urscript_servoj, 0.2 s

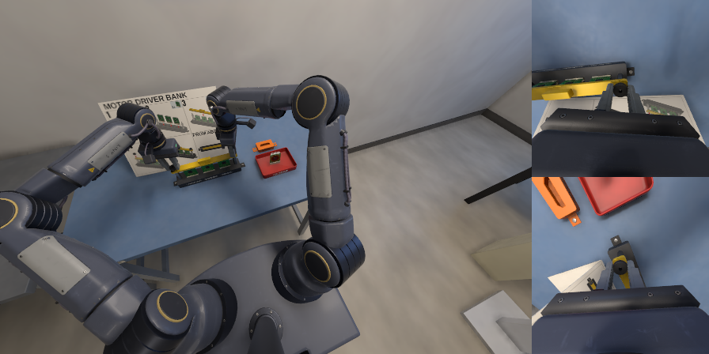R joints -11 46 15 75 149 -71 144, 544 -69 106, 0 0 -100, -95 32 0, 25. L joints 26 59 69 79 111 -92 -148, 547 167 107, 0 0 -100, 20 98 0, 25. Torso joints 495. Base. Camera 40 -24 646, 52 -19 -83, -35 -94 0
servoj([-0.1837, 0.8077, 0.2670, 1.3024, 2.5937, -1.2428, 2.5138]) # right
rq_move(198) # right
servoj([0.4591, 1.0219, 1.2058, 1.3707, 1.9337, -1.6129, -2.5791]) # left
rq_move(198) # left
set_torso([0.495])
set_base([0.000, 0.000, 0.0000])

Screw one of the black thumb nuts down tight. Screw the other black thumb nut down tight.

servoj([-0.2045, 0.8058, 0.2337, 1.2991, 2.6181, -1.2377, 2.6659]) # right
rq_move(206) # right
servoj([0.4620, 1.0318, 1.2193, 1.3730, 1.9230, -1.6208, -2.7383]) # left
rq_move(206) # left
set_base([0.000, 0.000, 0.0003])
